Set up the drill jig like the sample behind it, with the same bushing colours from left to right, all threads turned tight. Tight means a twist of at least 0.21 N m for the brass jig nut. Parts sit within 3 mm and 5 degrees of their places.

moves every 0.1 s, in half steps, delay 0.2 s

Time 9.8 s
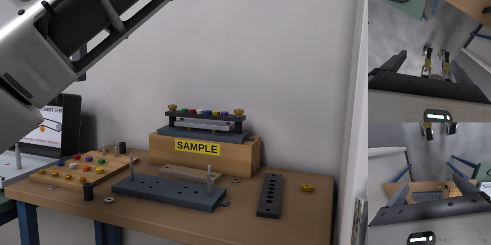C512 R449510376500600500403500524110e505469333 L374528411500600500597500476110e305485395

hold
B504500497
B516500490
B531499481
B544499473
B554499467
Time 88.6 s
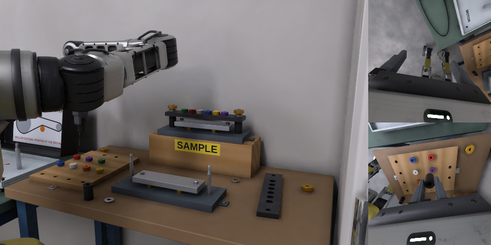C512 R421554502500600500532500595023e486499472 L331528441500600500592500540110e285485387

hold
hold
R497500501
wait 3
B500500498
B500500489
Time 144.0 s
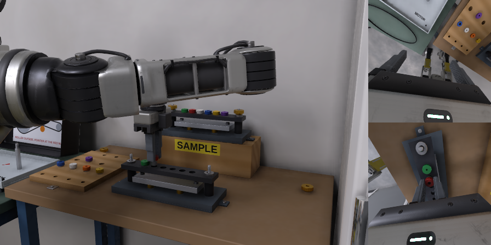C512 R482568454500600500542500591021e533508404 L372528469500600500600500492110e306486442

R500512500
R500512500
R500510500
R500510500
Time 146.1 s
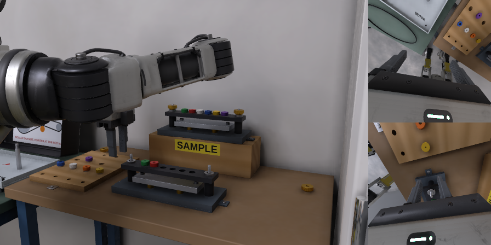C512 R453569469500600499542500591038e517503431 L372528469500600500600500492110e306486442

R387524559
R395524554
R414522544e412514536
R441522532e436508521
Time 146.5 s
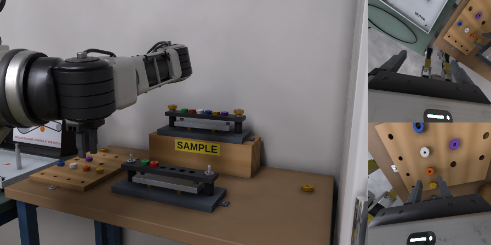C512 R432573480500600499542501591038e495506448 L372528469500600500600500492110e306486442

R469518519e467510509
R489510508
hold
hold
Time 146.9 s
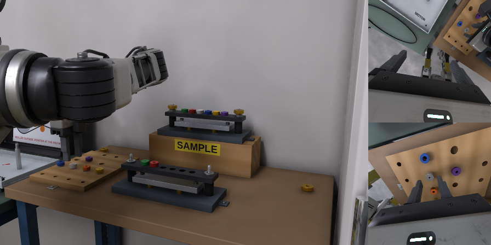C512 R418578487500600499542501591038e480509454 L372528469500600500600500492110e306486442

R500512500
R499526502
R500530500
R500526500
R502516501
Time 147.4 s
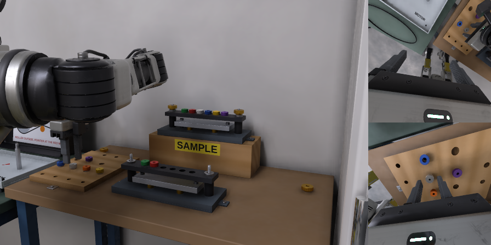C512 R418581487500600500542500591038e480510454 L372528469500600500600500492110e306486442

R502508501
hold
hold
R498500499500500500462
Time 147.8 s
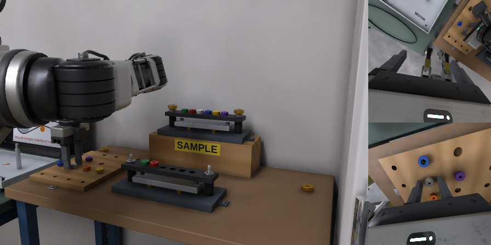C512 R418584487500600500542500591038e479512454 L372528469500600500600500492110e306486442

hold
hold
hold
hold
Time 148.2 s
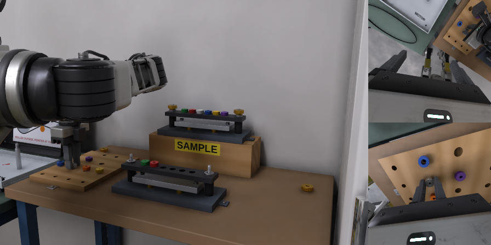C512 R418585487500600500542500591021e479513454 L372528469500600500600500492110e306486442

hold
R500476500
R504450497
R515416494
R531400485
R562416470
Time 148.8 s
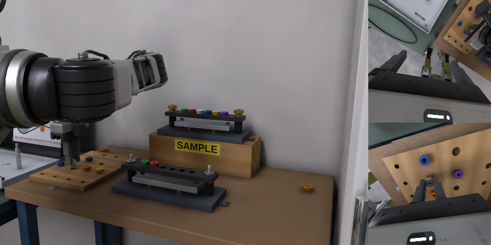C512 R418580487500600500542500591021e480510454 L372528469500600500600500492110e306486442

R590448454
R608474446
R612486443e605488435
R614492442
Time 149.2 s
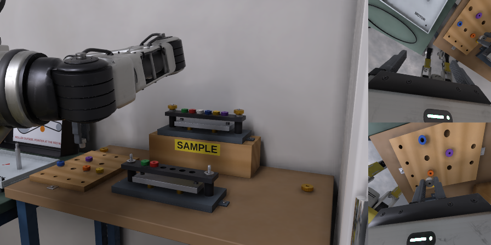C512 R430563481500600501542500591021e494501448 L372528469500600500600500492110e306486442

R614492442
R614492442
R613492444
R613492444
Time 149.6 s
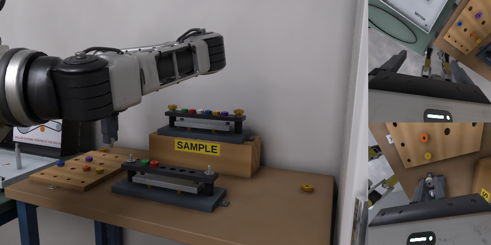C512 R451560470499600501542500591021e516500432 L372528469500600500600500492110e306486442

R611496445
R598514451
R579534461
R545542477
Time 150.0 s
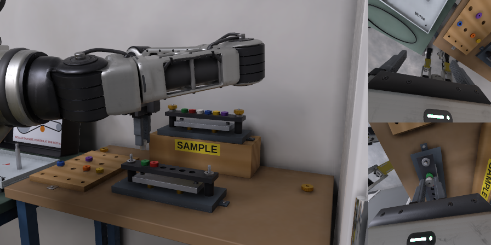C512 R477558457499600500542500591021e531505409 L372528469500600500600500492110e306486442

R518538492
R504524497
R500508500
hold
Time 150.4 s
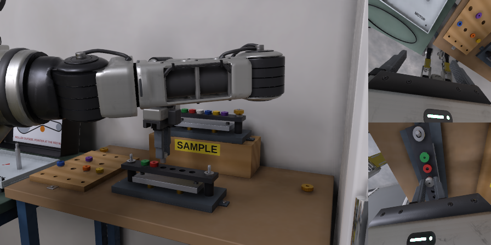C512 R488566451500600500542500591021e535510397 L372528468500600500600500492110e306486442

hold
R499500502
R499504502
R500508500
R500510500
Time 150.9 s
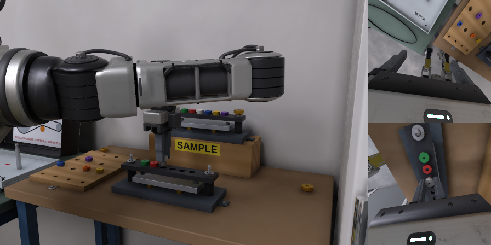C512 R488567452500600500542500591021e535510397 L372528469500600500600500492110e306486442

R500510500
R500512500
R500512500
R500512500
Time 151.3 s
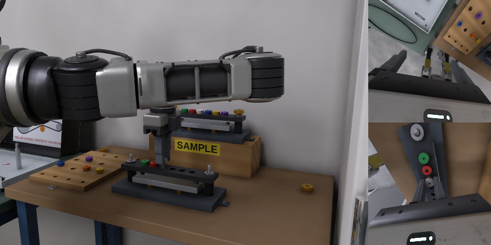C512 R488569452500600500542500591021e535510397 L372528469500600500600500492110e306486442

R500512500
R500510500
R500506500
hold
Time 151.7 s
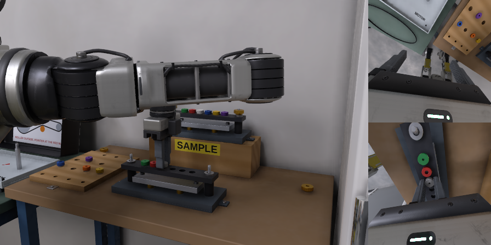C512 R488572452500600500542500591021e535511397 L372528469500600500600500492110e306486442

hold
R500500500
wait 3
R500500500500500500513
hold
hold
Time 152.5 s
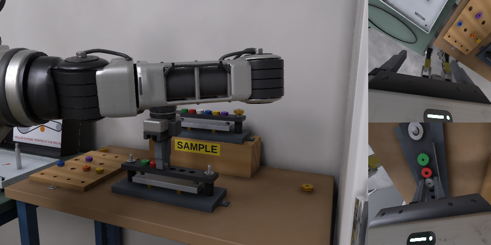C512 R488572452500600500542500591021e535511397 L372528469500600500600500492110e306486442

hold
R499498502
R494478503
R482458508500500500504
R444462526
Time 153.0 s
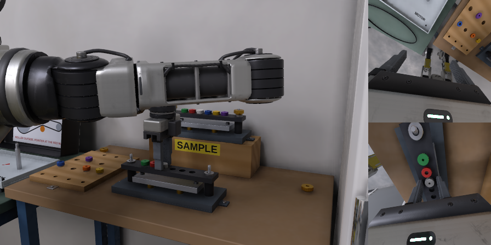C512 R488572452500600500542500591034e535511397 L372528469500600500600500492110e306486442

R405482548
R383502559
R377514560e425484627
R377520560e414488617
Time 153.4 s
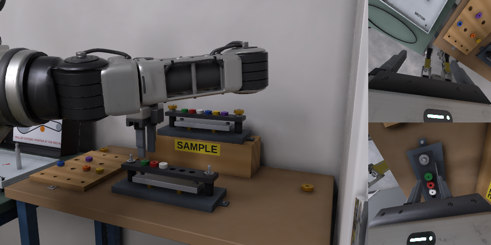C512 R474565459500600500542500591038e531508410 L372528469500600500600500492110e306485442

R377520560
R377520560
R378520563
R378520563
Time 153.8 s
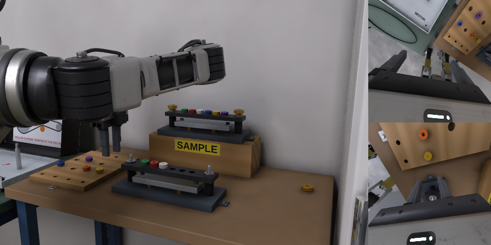C512 R448569472500600499542501591038e513506435 L372528469500600500600500492110e306486442

R379520561
R383520559
R394520555
R419522542
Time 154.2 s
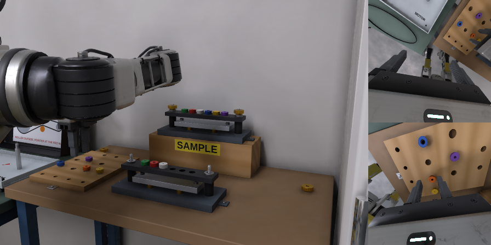C512 R422573484500600499542501591038e489509451 L372528469500600500600500492110e306486442

R448522528
R477514517
R493506508
hold
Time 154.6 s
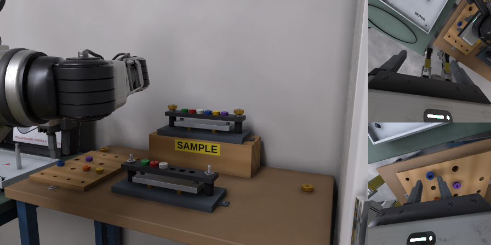C512 R406578492500600499542501591038e469513456 L372528469500600500600500492110e306486442

hold
R502512501
R502524501
R502530501
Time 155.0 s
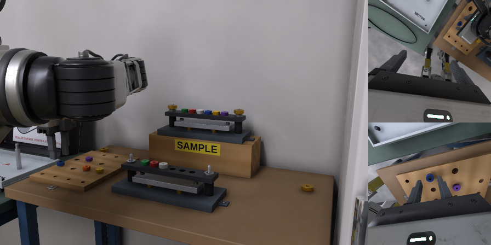C512 R406578492500600500542500591038e467514456 L372528469500600500600500492110e306486442

R502526501
R500516500
R500508500
hold
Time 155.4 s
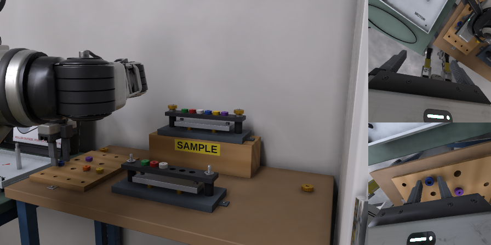C512 R407584492500600500542500591038e467516456 L372528469500600500600500492110e306486442

hold
R500500500500500500462
hold
hold
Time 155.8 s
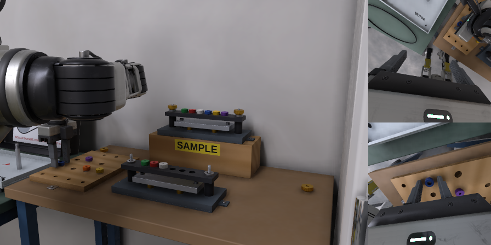C512 R407585492500600500542500591037e467517456 L372528469500600500600500492110e306486442

hold
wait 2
R500474500
R504444497
R517412491
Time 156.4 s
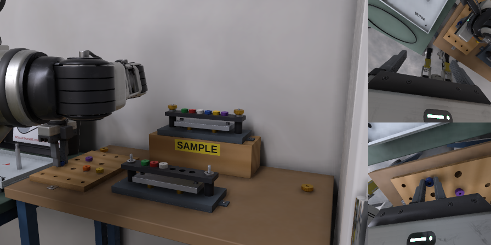C512 R407584492500600500542500591021e467517456 L372528469500600500600500492110e306486442

R537400484
R569420467e578448484
R598454451
R616478443
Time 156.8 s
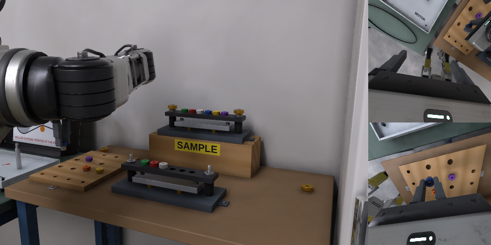C512 R412566490500600500542500591021e473508455 L372528469500600500600500492110e306486442

R620490441
R620494441
R619494442
R619494442
